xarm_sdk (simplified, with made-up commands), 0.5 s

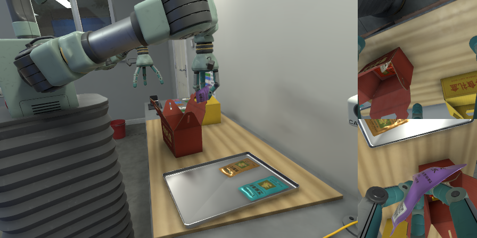R 509 -281 281, 0 3 -100, -51 86 3, 4, tips 0 -9 146, 8 5 146, -9 6 146. L 488 162 303, -3 -8 -100, 27 96 -8, 142, tips 0 82 147, 71 -41 147, -71 -41 147. Base. Camera 38 -814 426, 52 80 -31, 82 -56 -9
right.set_servo_cartesian([509.4, -281.3, 280.9, 178.5, 0.8, -149.6])
right.set_gripper_position(23)
right.move_thumb(0.0, -9.4, 146.4)
right.move_index(8.3, 5.4, 146.4)
right.move_middle(-8.7, 5.9, 146.2)
left.set_servo_cartesian([487.5, 161.5, 303.4, -175.1, -0.2, 164.1])
left.set_gripper_position(850)
left.move_thumb(0.0, 82.0, 146.6)
left.move_index(71.1, -41.1, 146.5)
left.move_middle(-71.1, -41.1, 146.5)
base.move(0.0, 0.0, 0.0)

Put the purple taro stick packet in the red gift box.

right.set_servo_cartesian([490.5, -180.1, 283.2, 179.4, 0.8, -125.1])
right.set_gripper_position(0)
right.move_thumb(0.0, -4.0, 143.7)
right.move_index(1.8, 1.0, 142.5)
right.move_middle(-3.1, 1.3, 143.1)
left.set_servo_cartesian([487.5, 161.9, 303.3, -175.1, -0.2, 164.1])
base.move(-0.1, 0.0, 0.0)
